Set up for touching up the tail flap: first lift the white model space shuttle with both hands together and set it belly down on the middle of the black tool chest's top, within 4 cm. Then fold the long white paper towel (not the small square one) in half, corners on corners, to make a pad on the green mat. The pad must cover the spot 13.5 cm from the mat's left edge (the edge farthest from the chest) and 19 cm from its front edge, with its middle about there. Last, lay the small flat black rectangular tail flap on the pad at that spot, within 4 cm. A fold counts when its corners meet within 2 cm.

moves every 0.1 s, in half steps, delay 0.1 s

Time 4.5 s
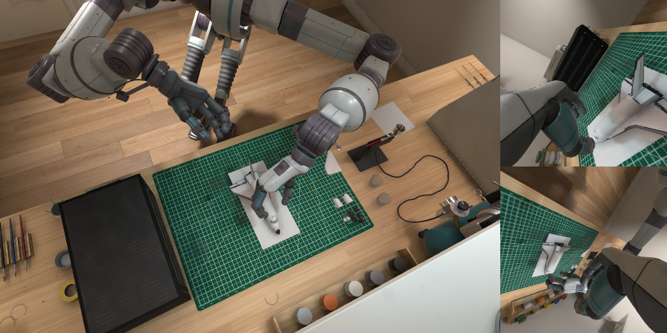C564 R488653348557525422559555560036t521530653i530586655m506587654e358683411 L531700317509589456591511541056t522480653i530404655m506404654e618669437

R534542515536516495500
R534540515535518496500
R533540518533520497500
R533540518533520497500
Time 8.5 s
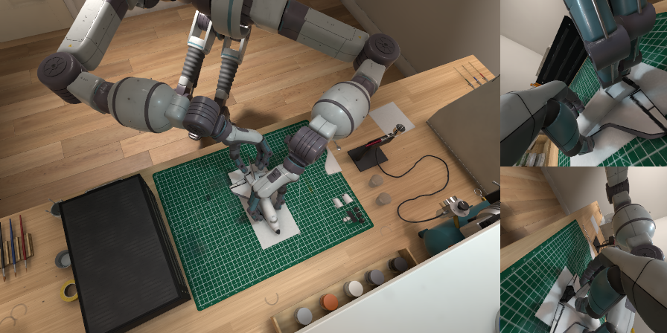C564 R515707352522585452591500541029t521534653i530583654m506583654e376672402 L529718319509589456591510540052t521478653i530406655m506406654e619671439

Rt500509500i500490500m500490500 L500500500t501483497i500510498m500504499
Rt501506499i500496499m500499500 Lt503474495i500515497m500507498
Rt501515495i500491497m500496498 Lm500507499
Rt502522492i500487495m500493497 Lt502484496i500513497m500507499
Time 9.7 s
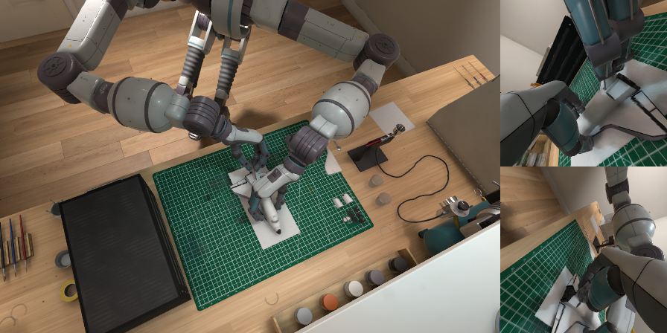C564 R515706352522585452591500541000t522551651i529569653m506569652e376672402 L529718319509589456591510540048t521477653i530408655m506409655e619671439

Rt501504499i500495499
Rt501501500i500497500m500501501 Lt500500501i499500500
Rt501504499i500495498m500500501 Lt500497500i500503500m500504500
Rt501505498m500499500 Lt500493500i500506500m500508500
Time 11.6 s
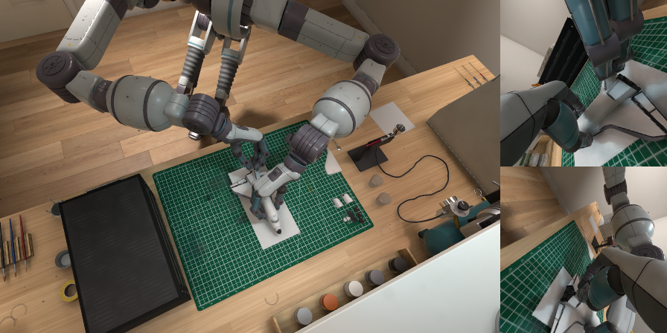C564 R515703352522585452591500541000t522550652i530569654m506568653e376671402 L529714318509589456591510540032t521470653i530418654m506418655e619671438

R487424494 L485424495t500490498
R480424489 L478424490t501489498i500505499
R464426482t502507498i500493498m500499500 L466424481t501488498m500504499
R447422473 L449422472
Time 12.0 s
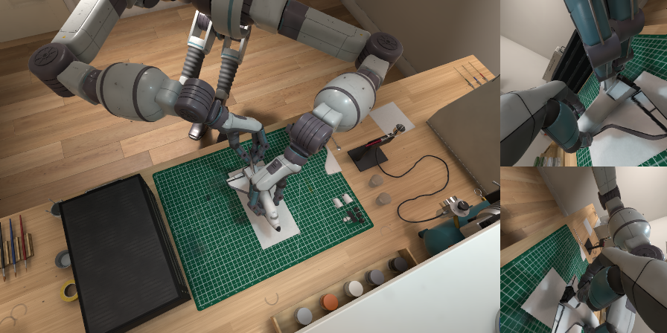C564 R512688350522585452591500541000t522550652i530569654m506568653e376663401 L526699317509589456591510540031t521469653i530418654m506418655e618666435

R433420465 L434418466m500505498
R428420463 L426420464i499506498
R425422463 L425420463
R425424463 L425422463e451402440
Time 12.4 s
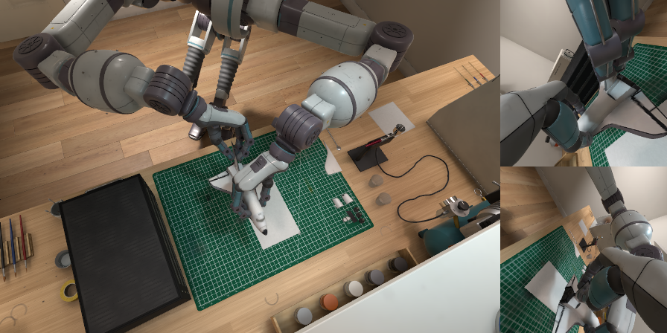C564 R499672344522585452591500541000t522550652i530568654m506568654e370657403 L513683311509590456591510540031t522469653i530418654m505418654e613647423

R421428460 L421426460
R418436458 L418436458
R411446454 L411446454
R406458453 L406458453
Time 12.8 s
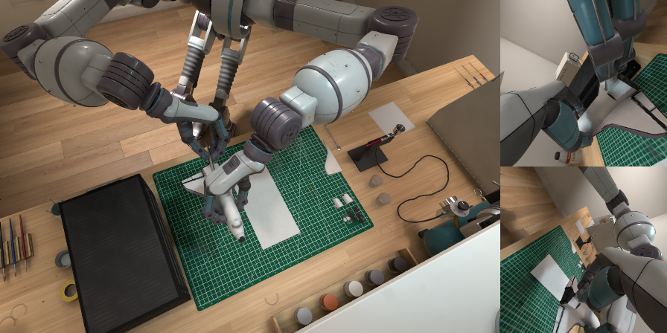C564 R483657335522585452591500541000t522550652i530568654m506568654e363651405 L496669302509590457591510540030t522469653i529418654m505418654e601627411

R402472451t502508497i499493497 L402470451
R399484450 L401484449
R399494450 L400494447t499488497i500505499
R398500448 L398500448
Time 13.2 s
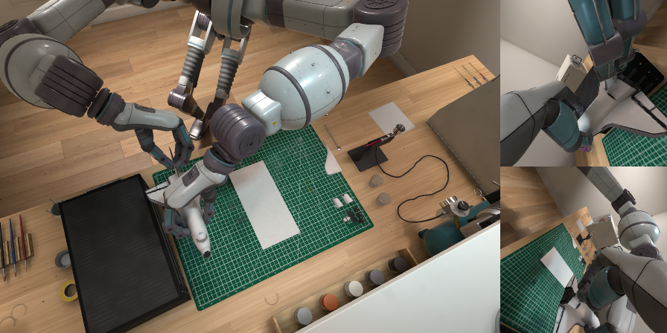C564 R463652325522585452591500541000t522550652i530568654m506568654e357649408 L476663292510590457591510540030t522469653i529418654m505418654e584611398

R398502448 L398502448
R399502450 L399504450
R400502452 L401502449
R400502452 L402502451496500500500
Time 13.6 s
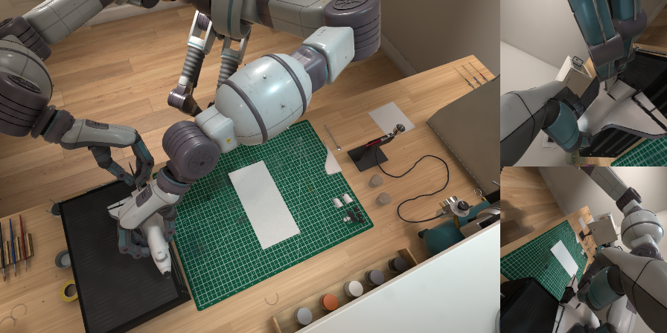C564 R442652315522585452591499541000t522550652i530568654m506568654e352650411 L455664282510590457591510540030t521469653i530418654m505418654e563604387

R413506458 L415506457
R433510467 L433512467
R455520478 L454520476e458522471
R470528485 L469530483e478536474
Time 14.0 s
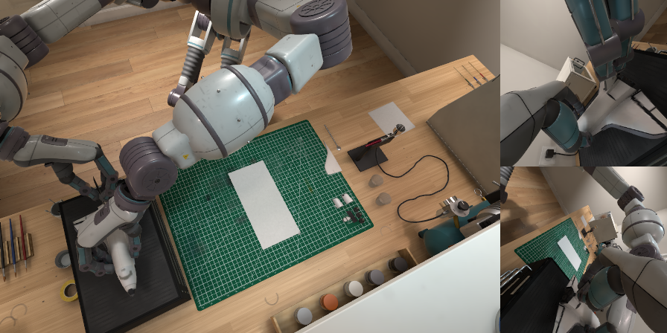C564 R425654307523585452591499541000t522550652i530568654m506568654e351649411 L439665274510589456591510540030t521469653i530418654m505418654e545603379

R482536489 L481538488e490538478
R489538493 L491538492
R495528499 L496526498
L501512502
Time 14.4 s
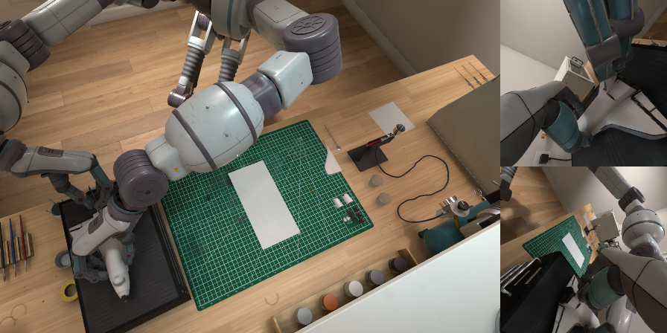C564 R421661304522585452591500541000t522550652i530568654m506568654e350653412 L435672271510589456591510540030t521469653i530418654m505418654e541609374

L501502502500500500500
hold
hold
R500504500 L502504499
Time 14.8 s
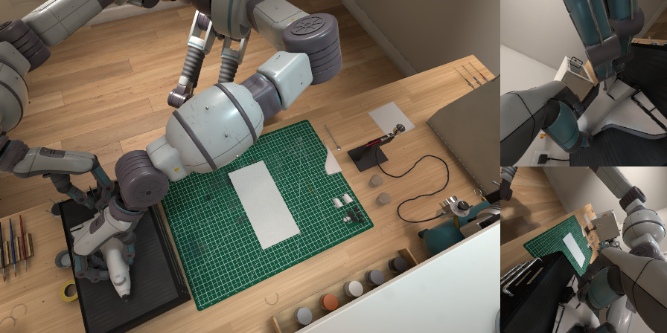C564 R421662305522585452591500541000t522550652i530568654m506568654e349654412 L435673272509589456591510540030t521469653i530418654m505418654e541609374

R500508500 L502508499
R500510500 L500510500
R500510500 L500512500
R498512501 L500514500
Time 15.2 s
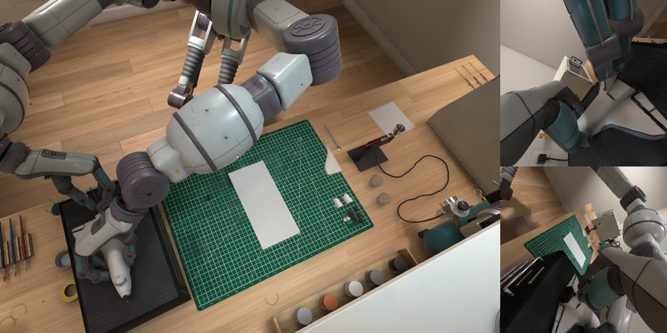C564 R421663305522585452591500541000t522550652i530568654m506568654e349654412 L435674272509589456591510540030t521468653i530418654m505417654e541610374

R500500500 L500500500
L501498497
Lt501491498m501507498
hold
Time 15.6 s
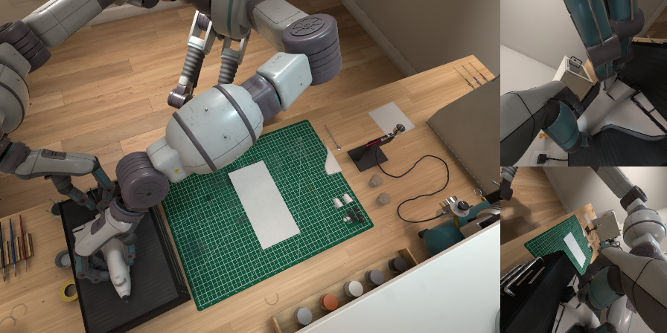C564 R421664305522585452591500541000t521549652i530568654m506568654e349655412 L435675272510589456591510540031t520468653i530417654m505417654e541610374

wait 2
Rt503508498m501500500 Lt500491498i500505499m500505498
Rt501503499i500497499m501500500 Lt500496499i500502499m500502499
Rt500499500i500501500m499500500 Lt500501500i500499500m500499500
Rm499500500
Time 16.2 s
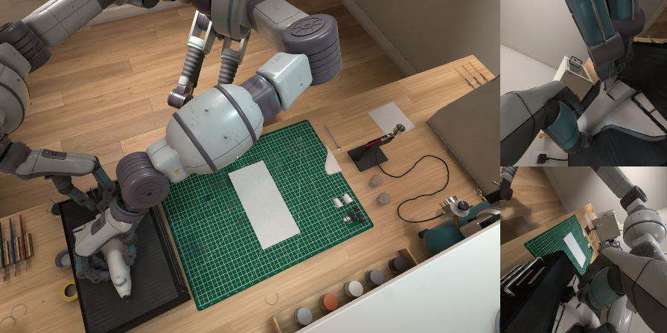C564 R421663305522585452591500541000t521549652i530568654m506568654e349655412 L435674272510589456591510540032t520469653i530417654m506417654e541610374

Rt500499500i500501500m500501500 Li500499500m500499500
Rt500499500i500501500m500502500 Lt500501500i500499500m500499500
Rt500498500i500502500m500503500 Lt500502500i500497500m500498500
Rt500494500i500506500m500508500 Lt500507500i500494500m500493500
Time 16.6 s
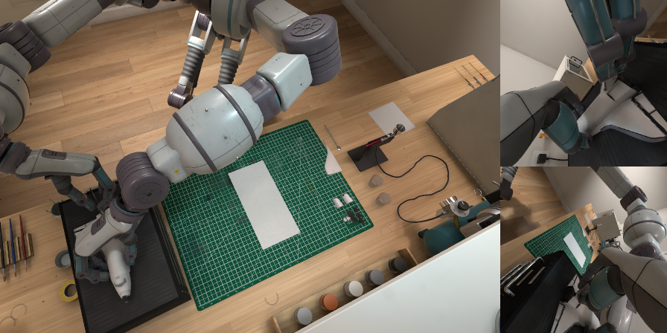C564 R421664305522585452591500541002t521547652i530570654m506570654e349655412 L435675272510589456591510540035t520470653i530416654m506415655e541610374

Rt500489501i500510501m500511501 Lt501509500i500491500m500490500
Rt500486501i500512501m500512501 Lt501511500i500489500m500489500
Rt500486501i500512500m500512500 Lt501511500i500488500m500489500
Ri500508500 Lt501511500i500488500m500489500
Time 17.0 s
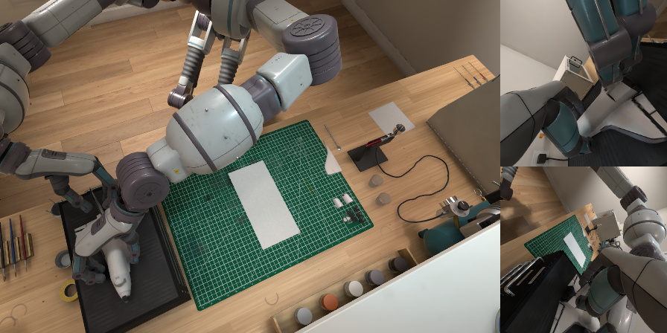C564 R421664305522585452591500541027t521535653i530582655m505582655e349655412 L435675272510589456591510540056t521481653i530404654m506404655e541610374

hold
hold
hold
hold
hold
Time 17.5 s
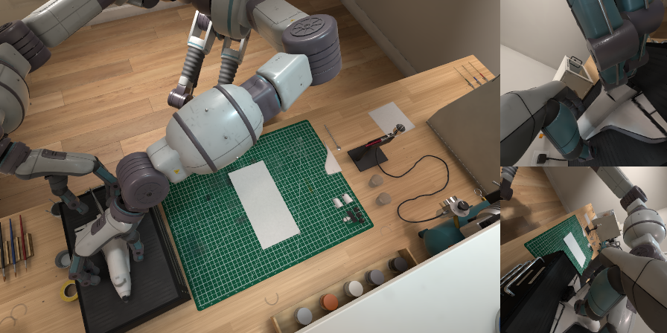C564 R421663305522585452591500541040t521528653i530588655m505588654e349655412 L435675272510589456591510540075t522490653i530395654m506394655e541610374

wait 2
R496488509 L500490500
R491472521 L500476500
R483454538 L501454502
R479444551 L504440502
R476446562501502497500 L513434506
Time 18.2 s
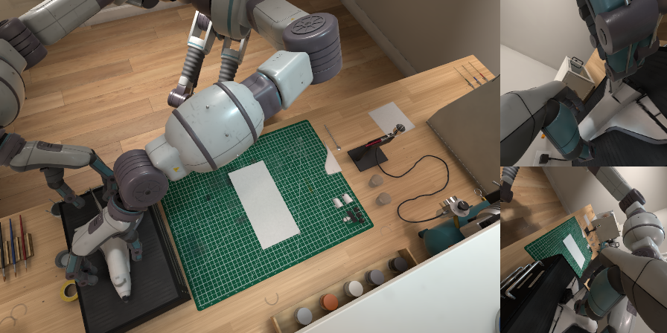C564 R420659309522585452591500541040t521528653i530588655m505589654e346653414 L435670272510589456591510540075t522490653i530395654m506394655e541608374

R479458568503502494500 L525438511
R478476578507508484500 L546452520505500501500
R478488589510512473500 L563468526513500502500
R474502603513516467500 L578482531515500503500
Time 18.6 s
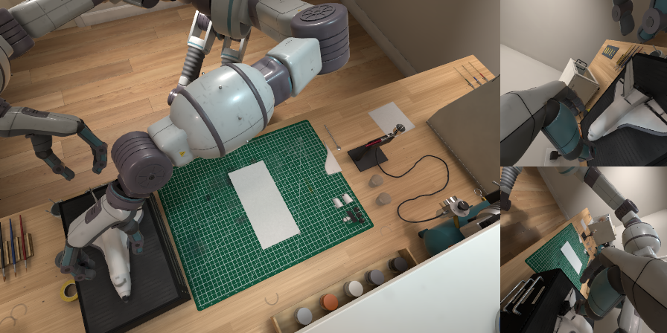C564 R416650323524584452592496538040t521528653i530588655m505589654e334653422 L440658274509590457591510540075t522490653i530394654m506394655e546605378

R476508611514516464500 L583492535515500503500
R487518614515516466500 L588500537514500504500
R503524614516514468500 L588502537514500504500
R524534604516514468500 L589508538514500501500
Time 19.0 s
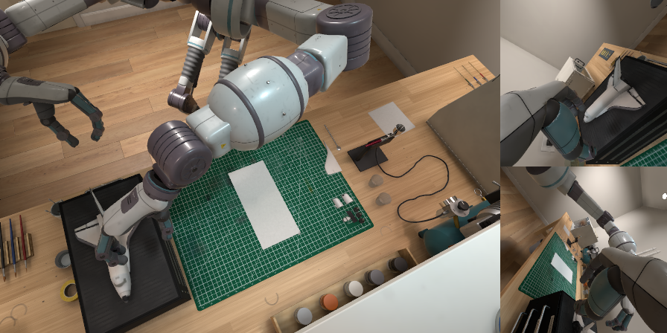C564 R412651344537581455593472526040t521528653i530588655m505589654e316667440 L456656281507593465591508541075t522490653i530394654m506394655e561608383

R538542589516514468500 L588514539514500501500
R555550575518512467500 L585522539514500501500
R568556565519512468500 L581528541514500504500
R580562558518512471500 L580534542514500504500
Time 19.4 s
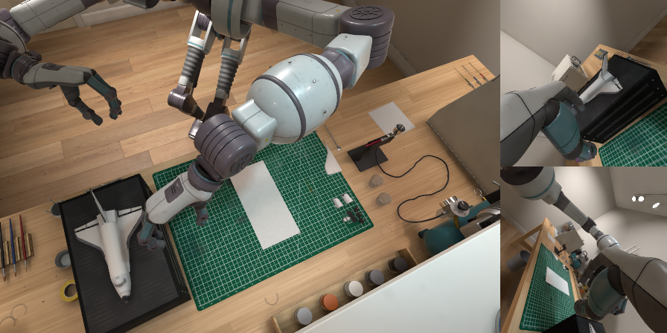C564 R419658364549577459586451512040t521528653i530588655m506589654e307680456 L474658290506596473591506541075t522490653i530394654m506394655e576614390

R586562552516512472500 L577540545513500502500
R589562550515510475500 L573546546512500500500
R586564549515510475500 L567552544512500500500
R586564549515510475500 L563558544513500502500
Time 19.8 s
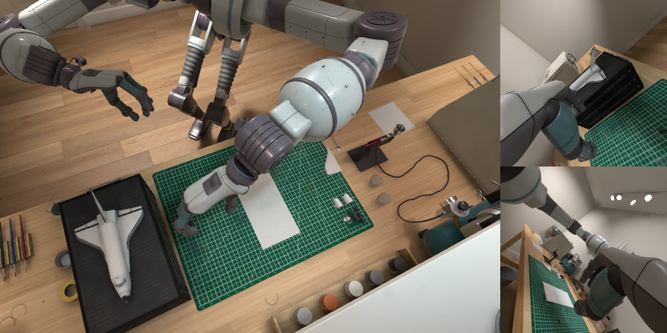C564 R437670375560571463576435498040t521528653i530588655m506589654e307691462 L489666299504598481591505541075t522490653i530394654m506394655e589622398

R586564549516510477500 L558560545511502503500
R582558545516508479500 L554554541508500502500
R574552540514508480500 L549550536507500500500
R562546536511506482500 L542544533507500500500
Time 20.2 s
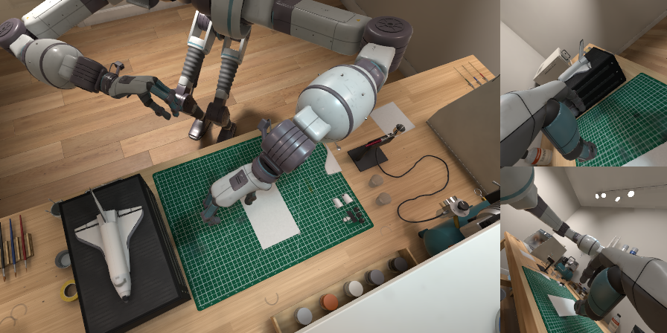C564 R454682385569565467564425485040t521528653i530588655m506589654e308696464 L501677308502599487591504541075t522490653i530394654m506394655e599632406

R547532528509504488500e517530493 L530532524507500500500
R532520519507502492500e526558501 L520520514
R524514514504500495500e544596512 L512514509
R520518511504502495500e558624524 L513516511503500501500e509518508
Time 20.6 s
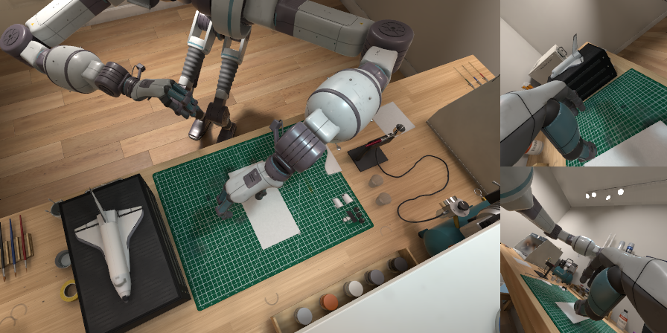C564 R465689391574560468556420478040t521528653i530588655m506589654e311702462 L508684313501600491591503541075t522490653i530394654m506394655e604637411

R521516513504502495500e564624527 L513514511e509518508
R520516511503502494500e562606527 L515516510504500500500e508516509
R520516511503502494500e559590526 L515514510
R523518512506504494500e565588529 L516516512
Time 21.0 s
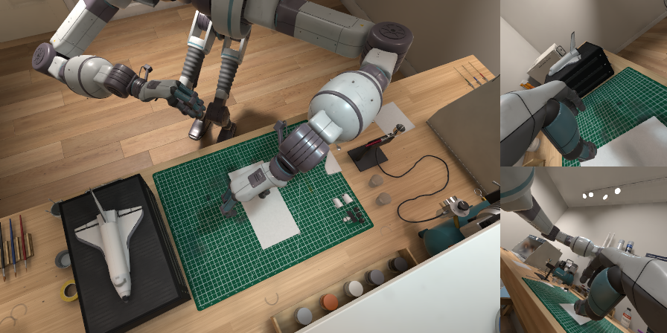C564 R469692393575558470553419475040t521528653i530588655m506589654e323725467 L511687315501600492591502541075t522490653i530394654m506394655e606641413

R534524519507504492500e589608541 L522522517503500501500
R546532527509504488500e613622555 L530530524505502501500
R552538530511504487500e621618566 L536536526505502501500
R556540528514506485500e623604577 L536540526507500500500
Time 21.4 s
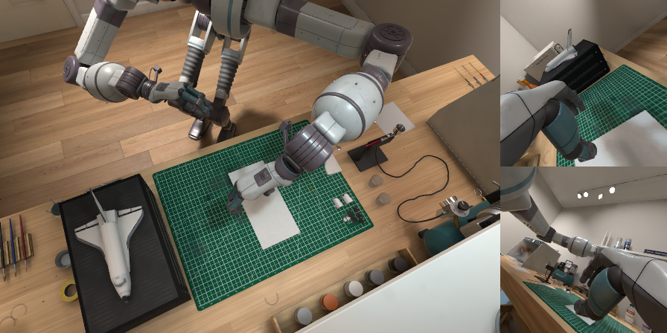C564 R476697397578555471547417470040t521528653i530588655m506589654e340746475 L515692319501600495591501541075t522490653i530394654m506394655e609645417

R558550529520508479500e626596593 L537548527508500502500
R557564522520508479500e629586608 L531552526507500500500
R554576513516506484500e634572612 L526552522
R543584498511504487500e619552602 L518552515
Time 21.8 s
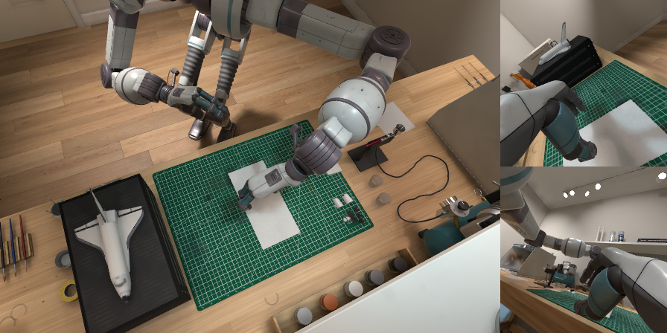C564 R487706402584548473534416457040t521528653i530588655m506589654e366766493 L522701324500600499591501541075t522490653i530394654m506394655e613651423

R530590487512502489500e574528575 L513556511
R517580481512502489500e527510542 L508550507
R511562482511502491500e502502520 L504540502
R505536488506502494500e498502508 L501524502
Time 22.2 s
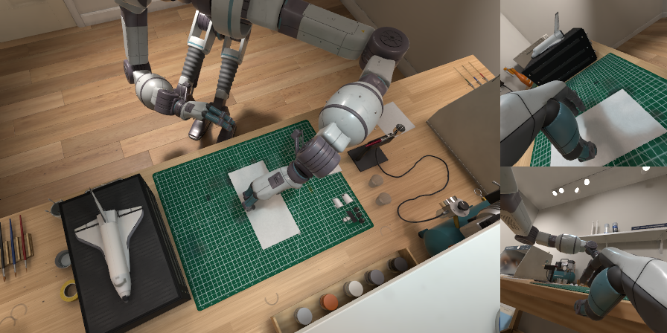C564 R494723400587542475525417450040t521528653i530588655m506589654e382773509 L525712327500600500591500541075t522490653i530394654m506394655e614655426

R501514495e499500503
Re498500501 L500502500
hold
hold
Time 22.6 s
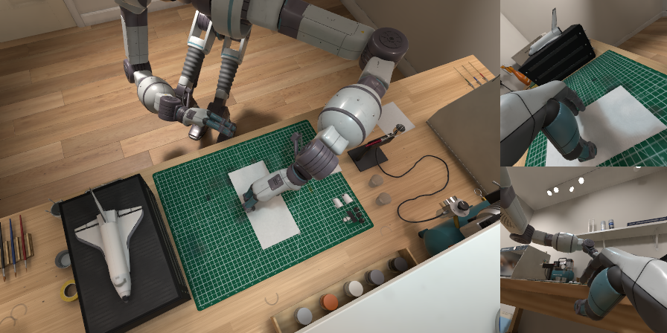C564 R495727399588540476523418448040t521528653i530588655m506589654e382773510 L526715327500600500591500541075t522490653i530394654m506394655e614655426

Rt500498501i499503501m500498500
Rt500489502i498514502m501487493
Rt500476502i495524502m502470471
Rt501471500i493533498m502469455
